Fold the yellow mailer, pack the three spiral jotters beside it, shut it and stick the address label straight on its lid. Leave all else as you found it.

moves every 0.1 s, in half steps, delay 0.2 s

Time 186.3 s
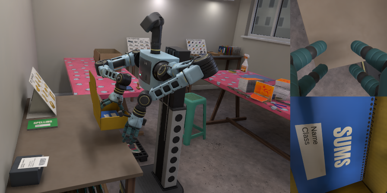C519 R456643571466593486414463466112t519420622i519576624m481576624r481420622e431592642 L488643498468595496486500599030t519523631i519477631m481477631r481523631e570549505

R494500637505500496500t500484488i500524479m500523481r500486489
R480500617506502493500i500525477m500524481r500485489
R463500587506502489500t500483487i500526474m500525477
R442500571508502486500i500526473m500525476r500484488
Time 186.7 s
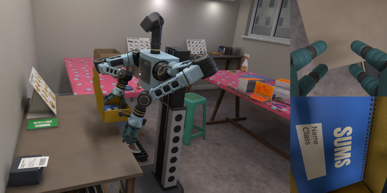C519 R456643595467593485414464465112t518420622i519576627m481577626r481420622e425592662 L488643498468595496486500599030t519523631i519477631m481477631r481523631e570549505

R424500570508500486500t500481486i500525473m500526474r500483487
R408500589508500486500t501480485i500522475m500526473r500482486
R396500615506500487500t501480484i500519477m500526472r500481485e553460662
R395500651506502487500t501479483i500517479m500524474r500480485e586456681
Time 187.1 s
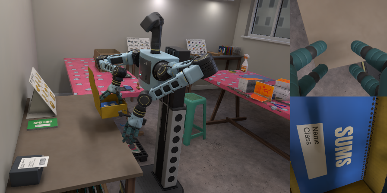C519 R447643608473596489411471464112t518421623i519578626m481578626r481422623e426589682 L488643498468595496486500599030t519523631i519477631m481477631r481523631e570550505

R403500685504502488500t501479481i500515479m500522475r500480484e625450688
R424500711504502488500t501479481m500520477r500480484
R448498723506502487500t501480480i500516480m500519478r500480484
R482500721506502487500t500486485i500512490m500511486r500491493
